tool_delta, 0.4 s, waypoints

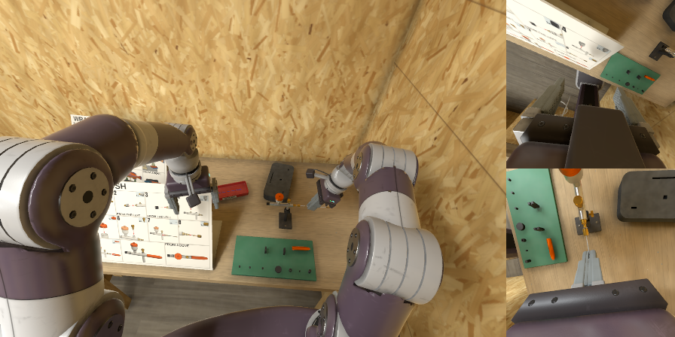R 211 699 486, -37 93 3, 7 0 100, 0. L -152 519 365, 0 100 0, 99 0 17, 94. Base. Camera 810, 0 72 69, 100 0 0

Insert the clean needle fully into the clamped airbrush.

R520501507500500500514 L500499500500500500500 B500500500
